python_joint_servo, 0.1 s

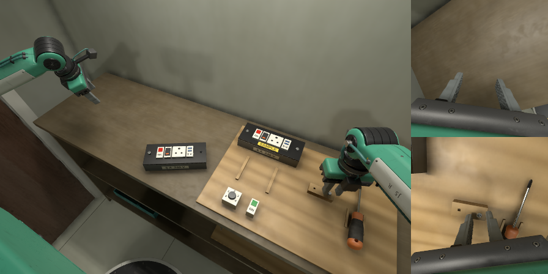R joints 102 60 -117 89 -84 75 6, 613 -446 51, -1 -1 -100, 35 -93 0, 24. L joints 57 68 -47 117 67 -95 4, 557 407 147, 33 10 -94, -55 -79 -28, 61. Torso joints 581. Base. Camera 195 -291 635, 56 34 -76, 48 -88 -4
right.servo_j([1.787, 1.045, -2.036, 1.551, -1.457, 1.306, 0.103])
right.gripper.move(0.024)
left.servo_j([1.001, 1.195, -0.827, 2.043, 1.171, -1.660, 0.068])
left.gripper.move(0.061)
torso.move(0.581)
base.move(0.000, 0.000, 0.000)

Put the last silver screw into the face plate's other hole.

right.servo_j([1.770, 1.042, -2.038, 1.548, -1.465, 1.288, 0.105])
